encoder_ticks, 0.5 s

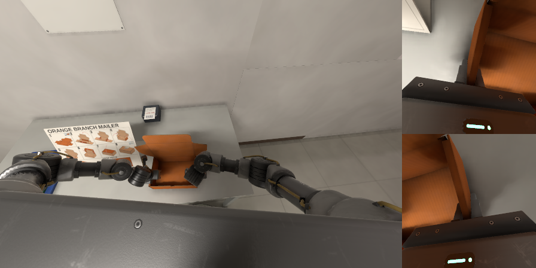R joints 37 -2 -87 80 -63 -72 146, 371 48 830, 36 2 -93, 7 -100 1, 10. L joints 37 50 -98 110 -21 -58 117, 351 292 823, 34 2 -94, 7 -100 0, 10. Torso joints 929. Base. Head 4 56. Camera 122 4 1613, 56 4 -83, 7 -100 0
2472,2029,1054,2957,1329,1233,3706,10,2468,2618,938,3296,1808,1389,3375,10,929,0,0,2048,2093,2686

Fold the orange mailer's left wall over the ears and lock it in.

2478,2031,1030,2949,1371,1249,3694,19,2476,2614,922,3292,1811,1387,3381,25,930,0,0,2048,2092,2686
